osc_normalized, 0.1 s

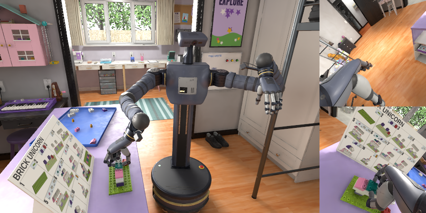R 709 -333 83, 10 1 -99, 23 -97 1, 17, tips 15 23 107, 18 65 107, 6 45 63, -10 43 56, -22 42 51. L 525 308 303, 0 0 -100, -100 0 0, 96, tips 15 12 123, 21 -106 124, 4 -106 125, -13 -107 122, -28 -104 102. Base. Camera 1350 -124 614, -93 -5 -36, -5 100 0

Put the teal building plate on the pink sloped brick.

[0.000, 0.000, 0.009, 0.000, 0.000, 0.000, 0.55, 0.000, -0.008, 0.006, -0.001, 0.010, 0.001, 0.000, 0.000, 0.000, 0.000, 0.000, 0.000, 0.000, 0.000, 0.000, 0.000, 0.000, 0.000, 0.000, 0.000, 0.000, -1.00, 0.000, 0.000, 0.000, 0.000, 0.000, 0.000, 0.000, 0.000, 0.000, 0.000, 0.000, 0.000, 0.000, 0.000, 0.000, 0.000, 0.000, 0.000]
